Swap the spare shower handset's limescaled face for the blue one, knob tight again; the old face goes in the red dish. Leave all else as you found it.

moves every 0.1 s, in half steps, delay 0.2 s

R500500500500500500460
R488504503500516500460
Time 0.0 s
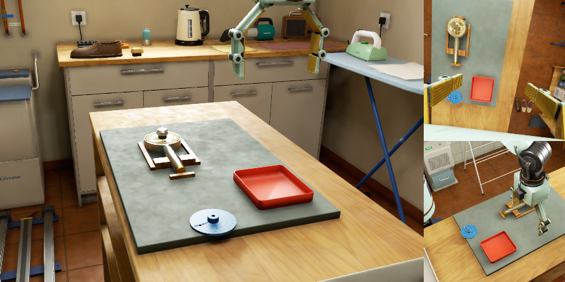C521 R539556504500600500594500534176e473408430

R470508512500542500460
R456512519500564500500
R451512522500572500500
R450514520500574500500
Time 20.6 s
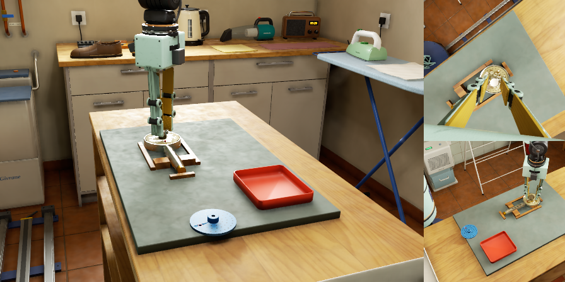C521 R469598532500600500560500580038e442427457

R500500500500584500500
R500500500500584500500
R500500500500584500500
R500500500500584500500
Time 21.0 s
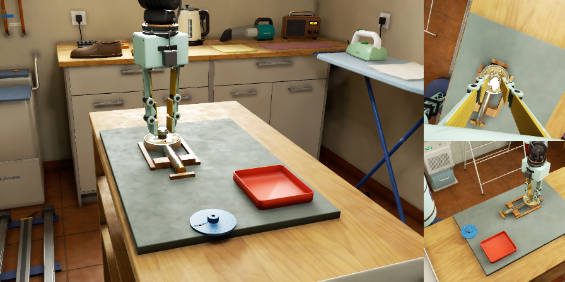C521 R469598532500600500592500539038e442427457

R500500500500584500500
R498500501500584500500
R498500501500582500500
R500500500500584500500
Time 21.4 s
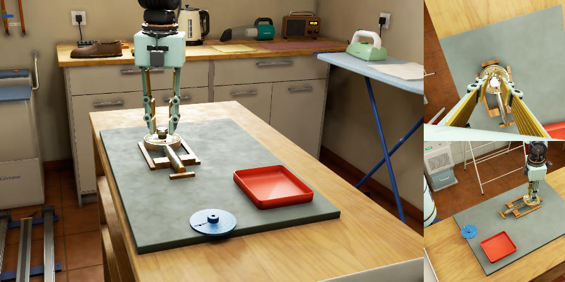C521 R469598532500600500598500479038e442427457

R502500499500584500500
R500500500500584500500
R500500500500584500500
R500500500500584500500
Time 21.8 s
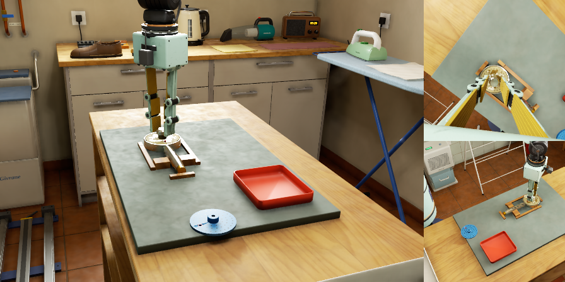C521 R469598532500600500569500428038e442427457

R500500500500584500500
R500500500500584500500
R500500500500584500500
R500500500500584500500
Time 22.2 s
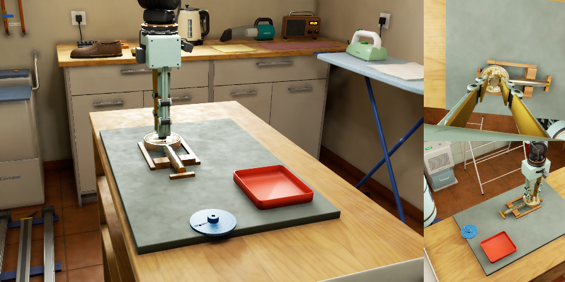C521 R469598532500600500516500401038e442427457

R500500500500584500500
R500500500500582500500
R500500500500584500500
R500500500500584500500
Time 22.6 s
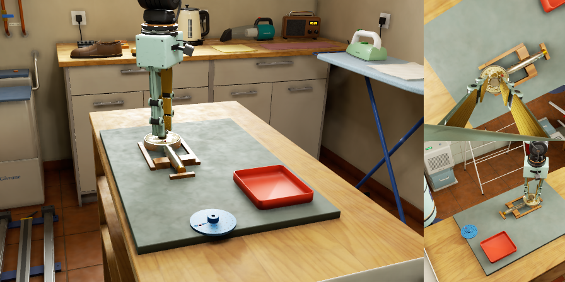C521 R469598532500600500450500413038e442427457

R500500500500572500500
R500500500502540499500
hold
R500500500500500500500
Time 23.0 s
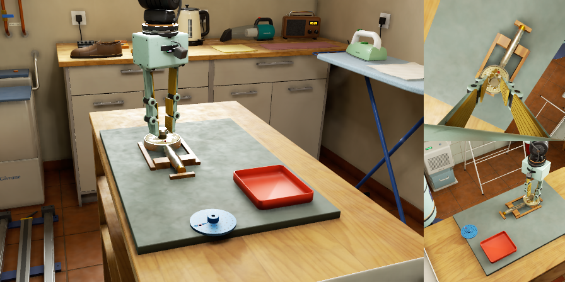C521 R469598532500600500420500440039e442427457

R500500500
hold
R500500500500500500480
R500500500
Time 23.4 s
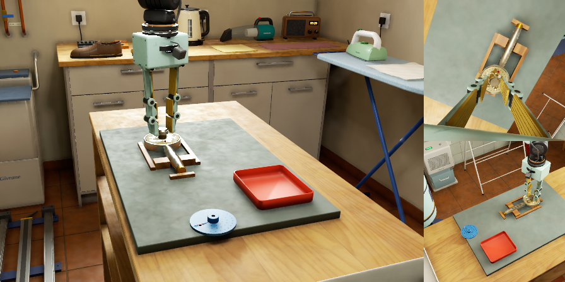C521 R469598532500600500420500440038e442427457

hold
hold
hold
hold
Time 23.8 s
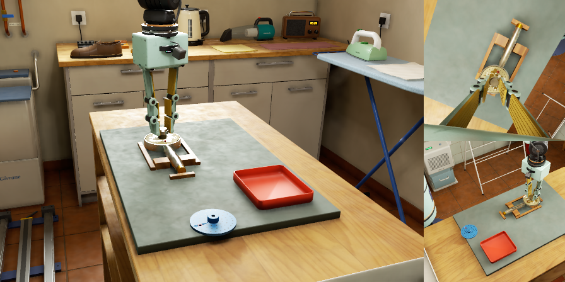C521 R469598532500600500420500440029e442427457

R500500500500486500500
R500500500500456500500
R500500500500430500500
R500500500500418500500
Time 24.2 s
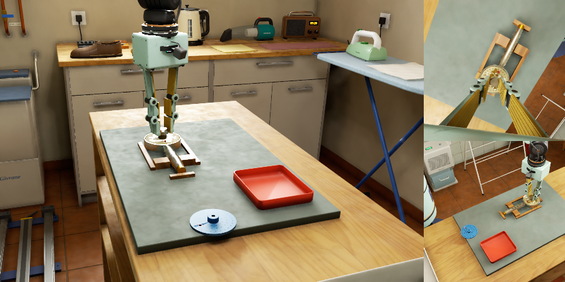C521 R469598532500600500433500426028e442427457

R500500500500416500500
R500500500500416500500
R500500500500416500500
R500500500500414500500
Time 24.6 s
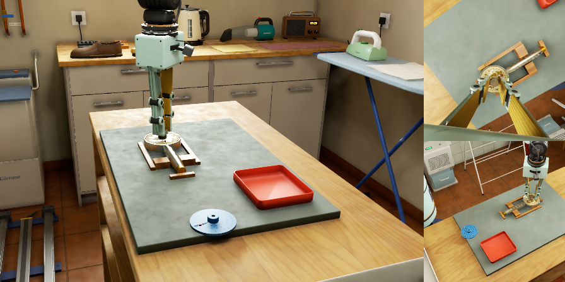C521 R469598532500600500480500402028e442427457

R500500500500416500500
R500500500500416500500
R500500500500416500500
R500500500500416500500
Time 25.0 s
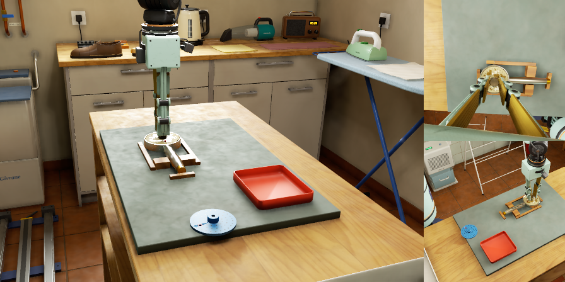C521 R469598532500600500546500411028e442427457

R500500500500416500500
R500500500500416500500
R500500500500416500500
R500500500500416500500
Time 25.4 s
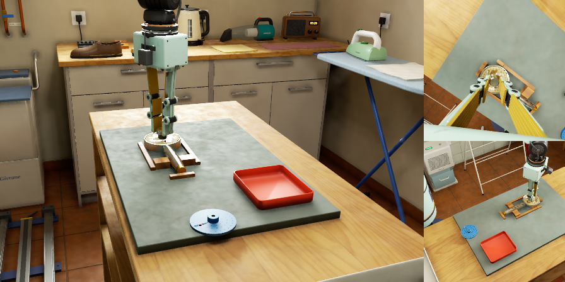C521 R469598532500600500584500447028e442427457

R500500500500416500500
R500500500500416500500
R500500500500416500500
R500500500500416500500
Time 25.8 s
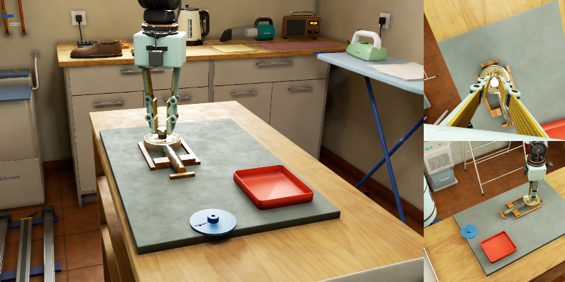C521 R469598532500600500600500504028e442427457

R500500500500416500500
R500500500500416500500
R500500500500414500500
R500500500500416500500
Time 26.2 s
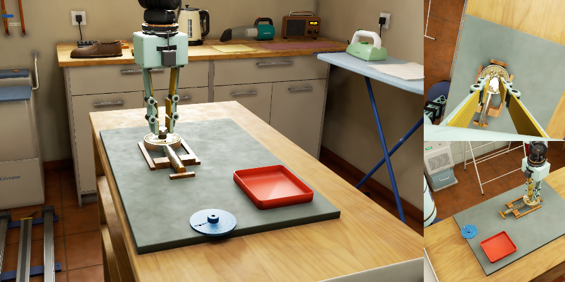C521 R469598532500600500580500560028e442427457

R500500500500416500500
R500500500500416500500
R500500500500416500500
R500500500500416500500
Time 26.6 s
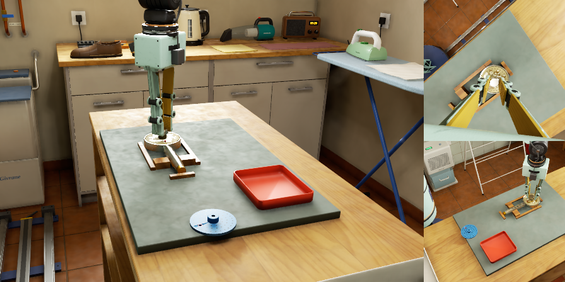C521 R469598532500600500525500597028e442427457

R500500500500416500500
R500500500500416500500
R500500500500416500500
R500500500500416500500
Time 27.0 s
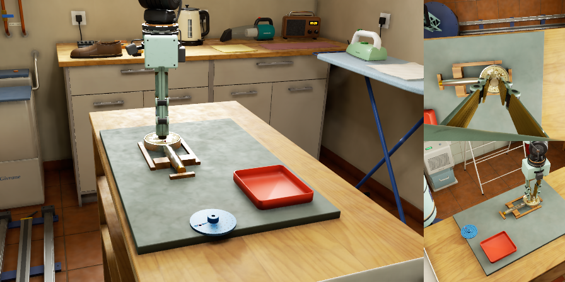C521 R469598532500600500472500596028e442427457

R500500500500416500500
R500500500500416500500
R500500500500438500500
hold
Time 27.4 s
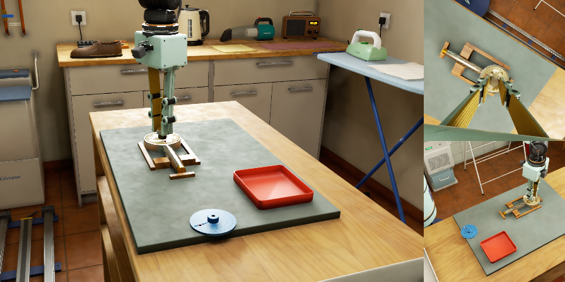C521 R469598532500600500419500558028e442427457

R500500500500494500500
hold
hold
R500500500500500500510
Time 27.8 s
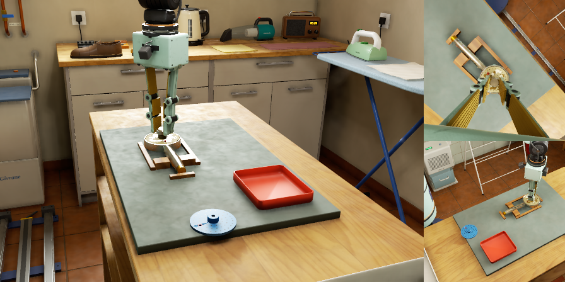C521 R469598532500600500415500553028e442427457

hold
hold
hold
R500500500500502500500
R500500500500524500500
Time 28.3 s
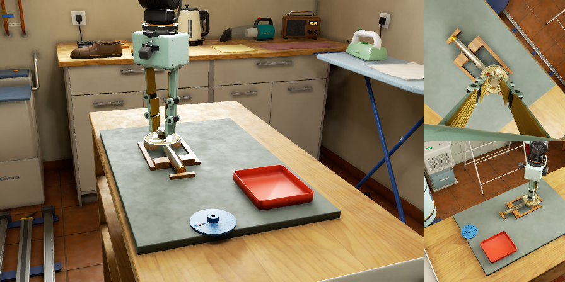C521 R469598532500600500415500553039e442427457

R500500500500556500500
R500500500500578500500
R500500500500584500500
R500500500500586500500
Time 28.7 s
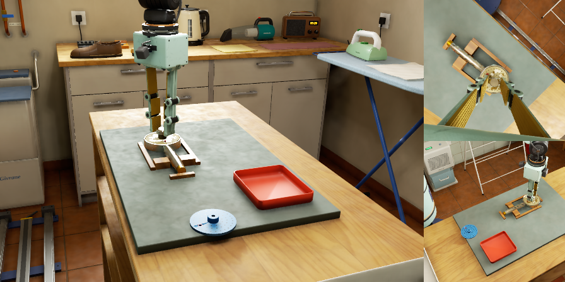C521 R469598532500600500437500578039e442427457

R500500500500584500500
R500500500500584500500
R500500500500584500500
R500500500500584500500
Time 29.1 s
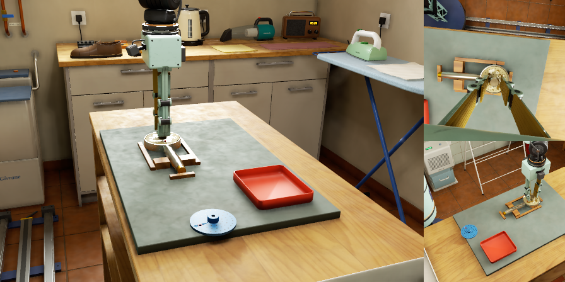C521 R469598532500600500485500599039e442427457

R500500500500584500500
R500500500500584500500
R500500500500584500500
R500500500500584500500
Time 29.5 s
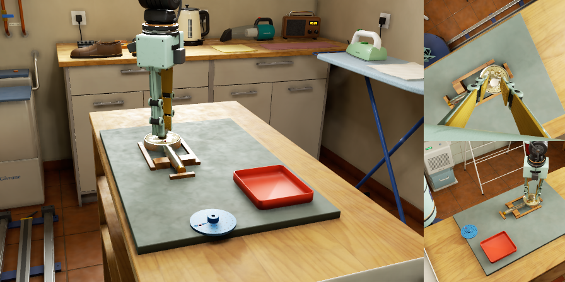C521 R469598532500600500551500586039e442427456

R500500500500584500500
R500500500500584500500
R500500500500584500500
R500500500500584500500
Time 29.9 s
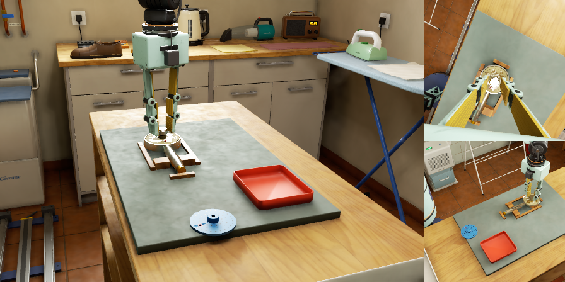C521 R469598532500600500588500548039e442427456

R498500501500584500500
R498500501500584500500
R500500500500582500500
R502500499500584500500
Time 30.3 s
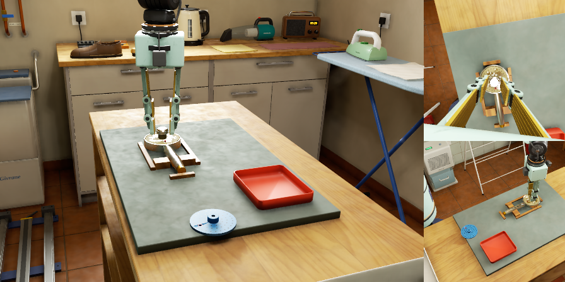C521 R469598532500600500598500482039e442427456

R500500500500584500500
R500500500500584500500
R500500500500584500500
R500500500501584502500
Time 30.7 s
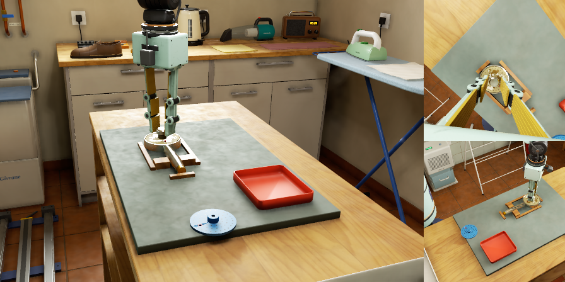C521 R469598532501600500571500430039e442427457

R500500500501584502500
R500500500500584500500
R500500500500584500500
R500500500500584500500
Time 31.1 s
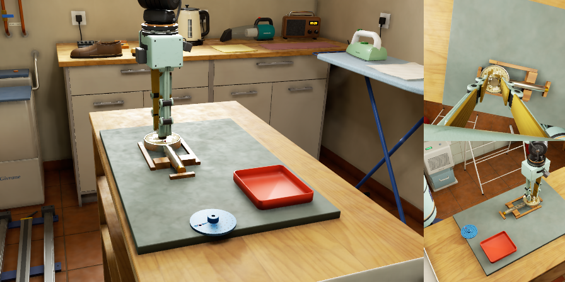C521 R469598532500600500526500403039e442427456

R500500500500584500500
R498500501500584500500
R500500500500584500500
R500500500500584500500
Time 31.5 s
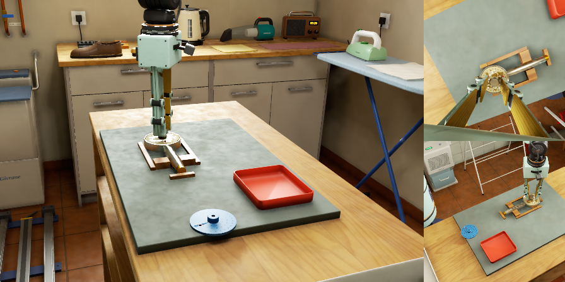C521 R469598532500600500459500409039e442427457

R500500500500576500500
R500500500500546500500
hold
R500500500500502500500
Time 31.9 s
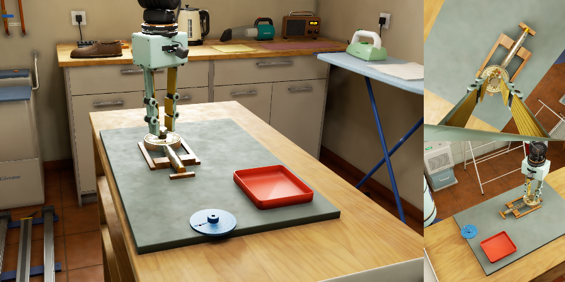C521 R469598532500600500421500438039e442427457

hold
hold
R500500500500498500480
hold
hold
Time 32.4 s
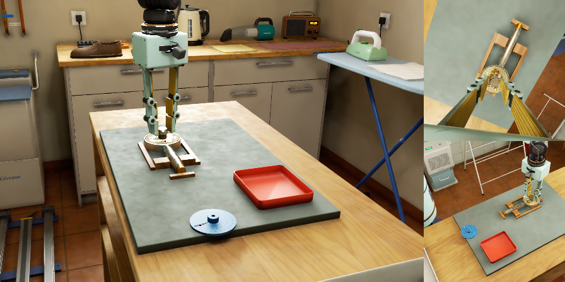C521 R469598532500600500420500440039e442427457

hold
hold
hold
R500500500500494500500
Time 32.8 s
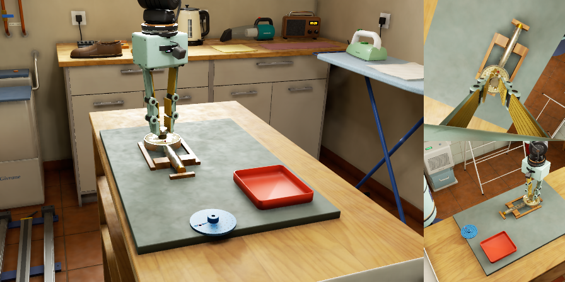C521 R469598532500600500420500440029e442427457

R500500500500464500500
R500500500500432500500
R500500500500418500500
R500500500500416500500
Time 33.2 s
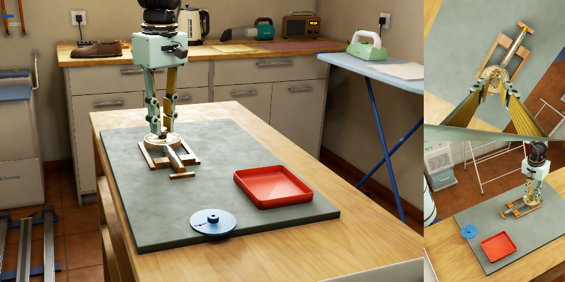C521 R469598532500600500443500418029e442427457

R500500500500416500500
R500500500500416500500
R500500500500416500500
R500500500500416500500
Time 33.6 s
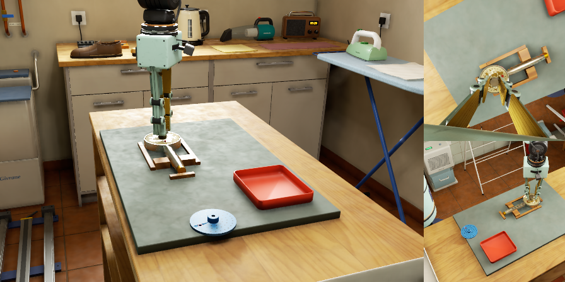C521 R469598532500600500492500400029e442427457

R500500500500416500500
R500500500500416500500
R500500500500416500500
R500500500500416500500
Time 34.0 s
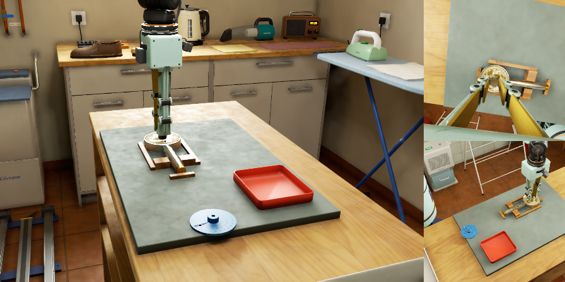C521 R469598532500600500550500413029e442427456

R500500500500416500500
R500500500500416500500
R500500500500416500500
R500500500500416500500
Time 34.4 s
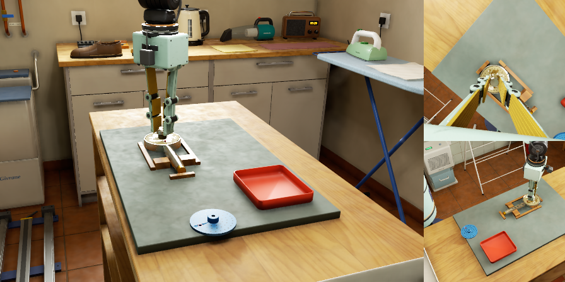C521 R469598532500600500590500457029e442427456

R500500500500416500500
R500500500500416500500
R500500500500416500500
R500500500500416500500
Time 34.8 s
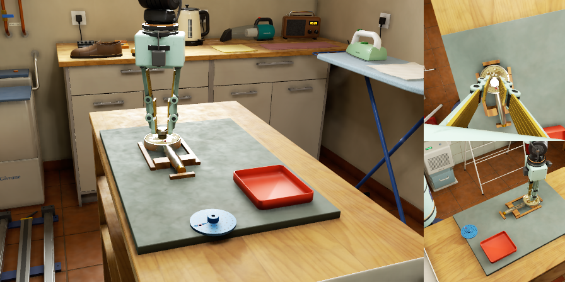C521 R469598532500600500597500523029e442427456

R500500500500416500500
R500500500500416500500
R498500501500416500500
R498500501500416500500
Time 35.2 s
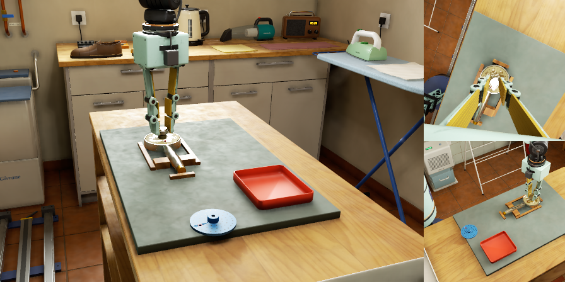C521 R469598532500600500567500575029e442427457

R500500500500416500500
R500500500500416500500
R500500500500416500500
R500500500500416500500
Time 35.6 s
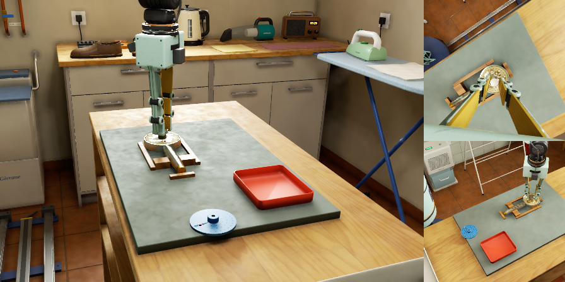C521 R469598532500600500520500598029e442427457

R500500500500416500500
R500500500500414500500
R500500500500416500500
R500500500500416500500
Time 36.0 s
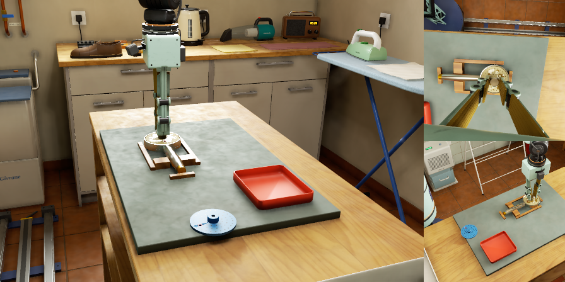C521 R469598532500600500460500592029e442427457

R500500500500416500500
R500500500500434500500
R500500500500466500500
hold
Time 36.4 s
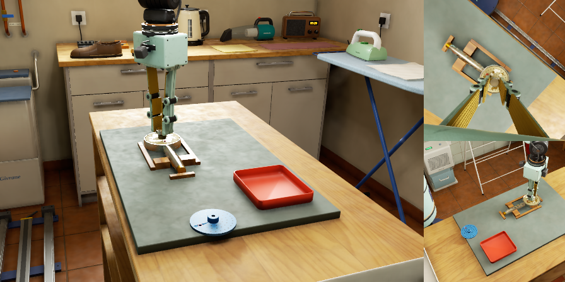C521 R469598532500600500418500557029e442427457

hold
R500500500500500500510
R500500500500500500509
hold
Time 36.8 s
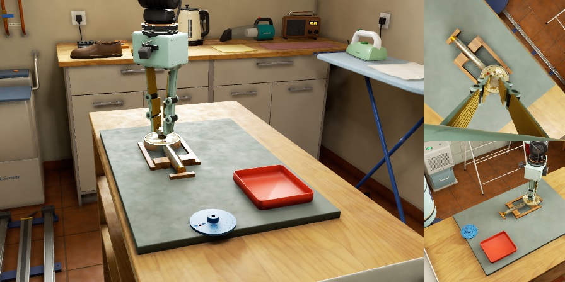C521 R469598532500600500415500553030e442427457

hold
R500500500500506500500
R500500500500534500500
R500500500500564500500
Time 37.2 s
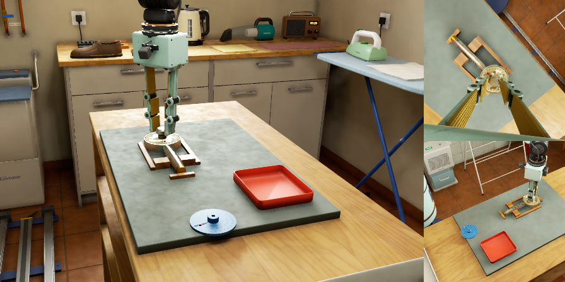C521 R469598532500600500416500554038e442427457

R500500500500582500500
R500500500500584500500
R500500500500584500500
R500500500500584500500
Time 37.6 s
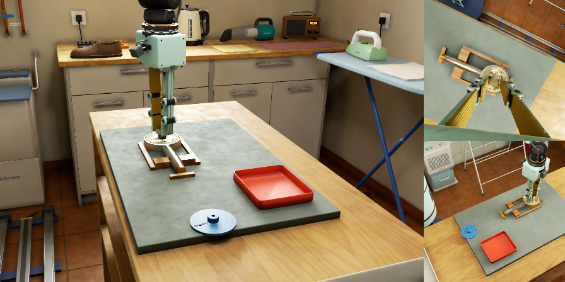C521 R469598532500600500454500589038e442427457

R500500500500584500500
R500500500500584500500
R500500500500584500500
R500500500500584500500
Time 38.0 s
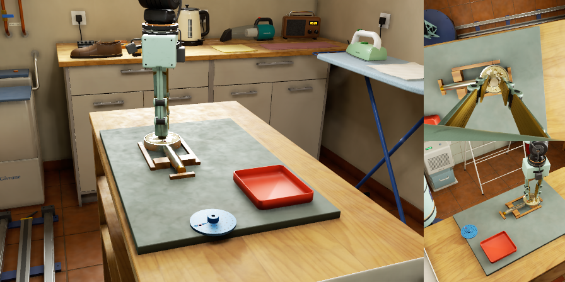C521 R469598532500600500520500598038e442427457

R500500500500584500500
R500500500500584500500
R500500500500584500500
R500500500500584500500
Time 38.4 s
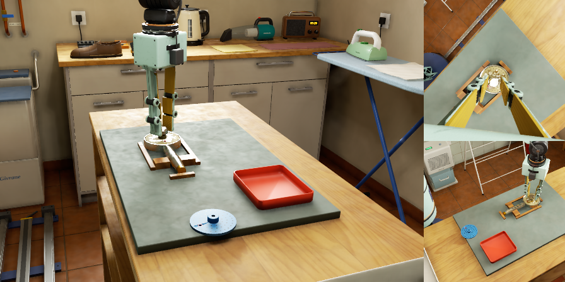C521 R469598532500600500572500569038e442427457

R500500500500584500500
R500500500500584500500
R500500500500584500500
R500500500500584500500
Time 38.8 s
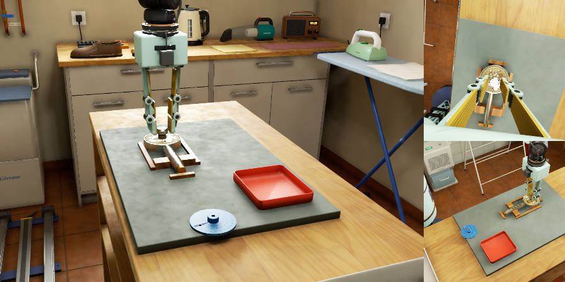C521 R469598532500600500599500516038e442427456

R500500500500584500500
R500500500500584500500
R500500500500584500500
R500500500500584500500
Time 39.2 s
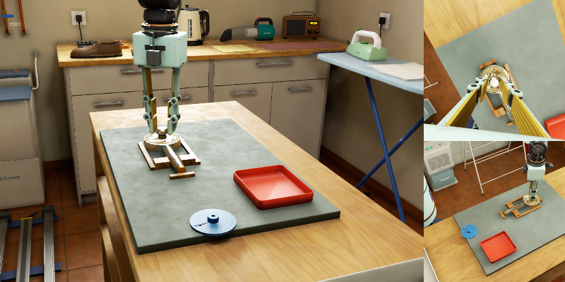C521 R469598532500600500593500464038e442427456

R500500500500584500500
R500500500500584500500
R500500500500584500500
R500500500500584500500
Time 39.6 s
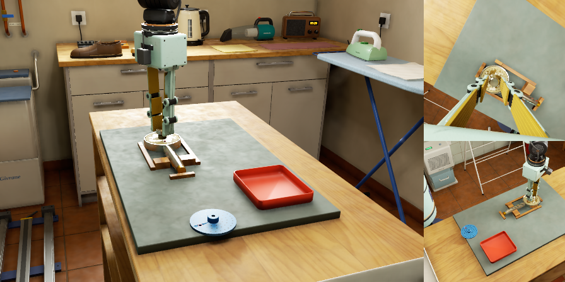C521 R469598532500600500556500417038e442427456

R500500500500584500500
R500500500501584502500
R500500500501584502500
R500500500500584500500
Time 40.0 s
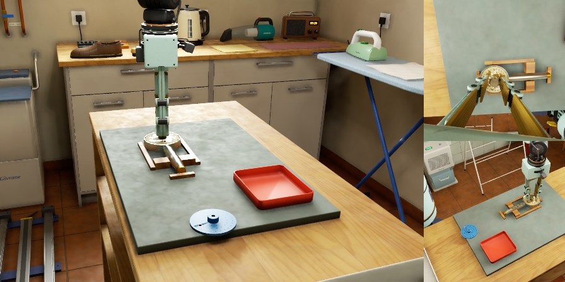C521 R469598532500600500499500400038e442427457

R498500501500584500500
R500500500500584500500
R500500500500584500500
R500500500500568500500
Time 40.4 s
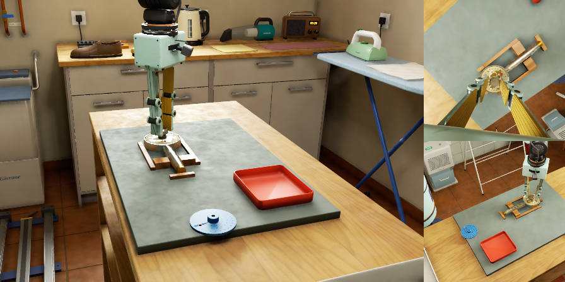C521 R469598532500600500442500418038e442427457

R500500500500536500500
hold
R500500500500500500500
hold
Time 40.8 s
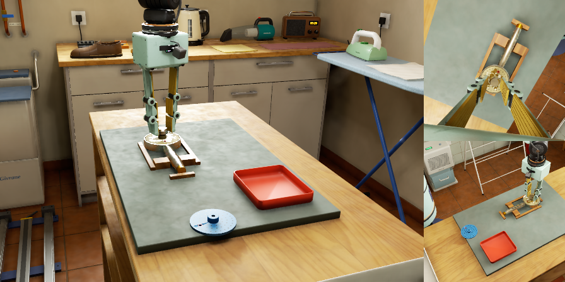C521 R469598532500600500420500440038e442427457

hold
R500500500500500500480
hold
hold
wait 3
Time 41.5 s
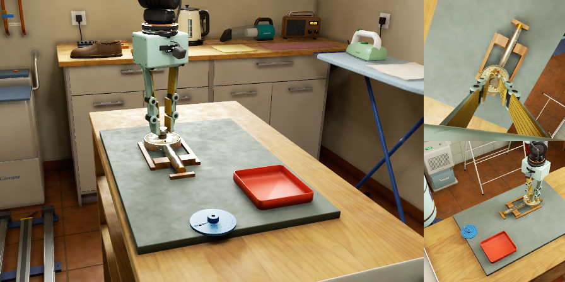C521 R469598532500600500420500440029e442427457

R500500500500484500500
R500500500500452500500
R500500500500426500500
R500500500500416500500
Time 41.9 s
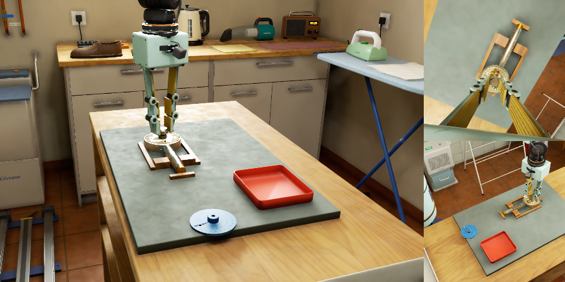C521 R469598532500600500429500429028e442427457

R500500500500416500500
R500500500500416500500
R500500500500416500500
R500500500500416500500
